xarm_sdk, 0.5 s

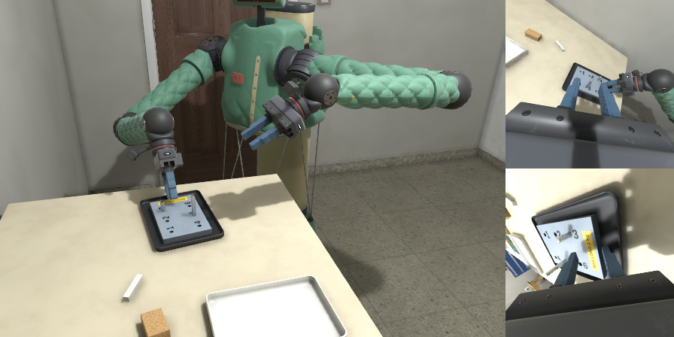R 842 301 33, 29 50 -81, -40 -71 -58, 44. L 762 510 227, 76 -44 -47, -39 -90 22, 34. Camera 1512 1107 622, -70 -56 -44, -62 79 0
right.set_servo_cartesian([842.1, 301.2, 33.0, -144.4, -0.2, -29.8])
right.set_gripper_position(339)
left.set_servo_cartesian([761.6, 510.5, 227.0, 155.0, -58.9, -1.7])
left.set_gripper_position(265)

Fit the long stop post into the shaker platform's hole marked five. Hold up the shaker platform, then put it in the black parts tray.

right.set_servo_cartesian([826.6, 274.1, 87.1, -144.4, -0.2, -29.8])
left.set_servo_cartesian([761.5, 510.5, 227.1, 154.9, -58.9, -1.6])
